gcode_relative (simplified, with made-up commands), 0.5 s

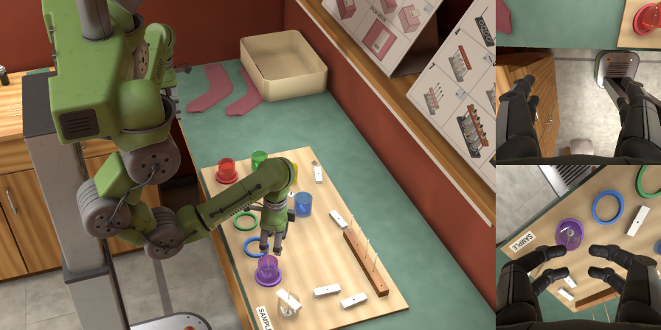R 372 -171 129, 0 0 -100, 53 85 0, 29, tips 19 -23 131, 18 22 130, -18 22 130, -18 -22 130. L 215 455 205, 0 0 -100, 0 -100 0, 126, tips 18 74 147, 18 -74 147, -18 -74 147, -18 74 147. Base. Camera 15 -1151 1301, 21 73 -65, 96 -29 -2

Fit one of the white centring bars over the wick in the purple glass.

T1 G91 G1 X32.3 Y102.4 Z-16.1 A-0.3 B-0.1 C-10.8 S33.2
T2 G91 G1 X0.4 Y0.1 Z-0.1
